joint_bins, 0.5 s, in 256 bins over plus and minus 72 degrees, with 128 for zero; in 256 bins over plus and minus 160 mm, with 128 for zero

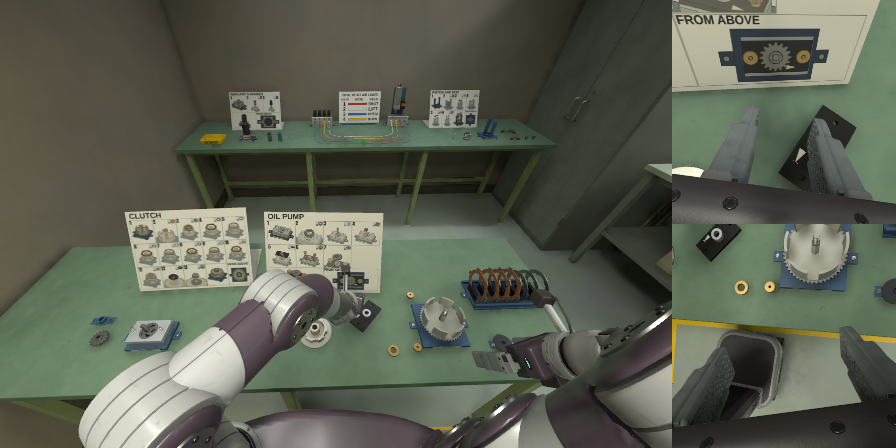R joints 60 -5 0 146 39 44 72, 249 -325 1134, 39 18 -90, 32 -95 -5, 94. L joints -33 7 78 67 -126 17 -36, 485 -29 947, 63 -14 -76, -22 -98 -1, 44. Torso joints 781. Base. Camera 25 2 1665, 75 3 -66, 3 -100 0

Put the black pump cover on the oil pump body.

128 128 128 128 128 128 128 255 123 139 136 106 115 121 132 121 128 128 128 128
